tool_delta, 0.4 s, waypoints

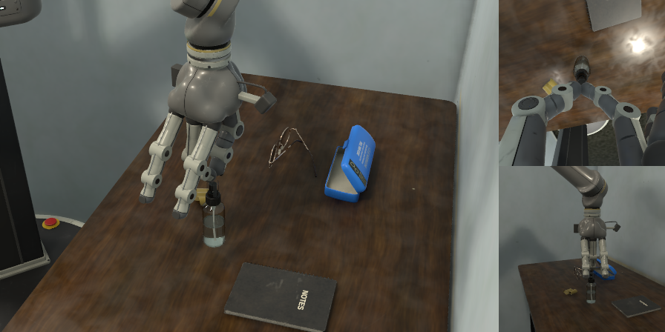R -51 566 827, 0 100 0, -56 0 -83, 0, tips 0 -12 176, 30 112 167, 0 7 178, -30 113 166. Camera 1444, 0 56 83, 100 -1 0

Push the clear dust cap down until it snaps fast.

R500501503t500503499i500499500m500495498r500498501
